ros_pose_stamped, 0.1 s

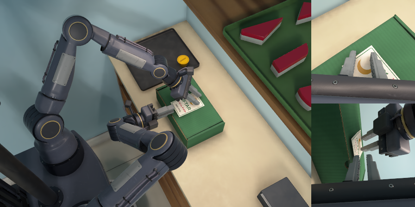R 505 110 105, 99 1 -14, 14 0 99, 13. L 624 111 96, 51 -44 -74, -65 -76 0, 28. Base. Camera 230 -465 1194, 18 49 -85, 90 -44 -6
right_pose: {position: {x: 0.5052, y: 0.1104, z: 0.1047}, orientation: {x: 0.531, y: 0.536, z: 0.465, w: 0.463}}
right_gripper: {position: 0.0130}
left_pose: {position: {x: 0.6236, y: 0.1111, z: 0.0960}, orientation: {x: 0.874, y: -0.324, z: 0.339, w: 0.124}}
left_gripper: {position: 0.0277}
base: {forward: 0.0000, left: 0.0000, turn_left: 0.000}

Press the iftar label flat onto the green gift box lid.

right_pose: {position: {x: 0.4817, y: 0.1104, z: 0.0994}, orientation: {x: 0.540, y: 0.543, z: 0.457, w: 0.452}}
left_pose: {position: {x: 0.6242, y: 0.1109, z: 0.0921}, orientation: {x: 0.875, y: -0.323, z: 0.337, w: 0.126}}
left_gripper: {position: 0.0280}
base: {forward: 0.0001, left: -0.0001, turn_left: 0.000}
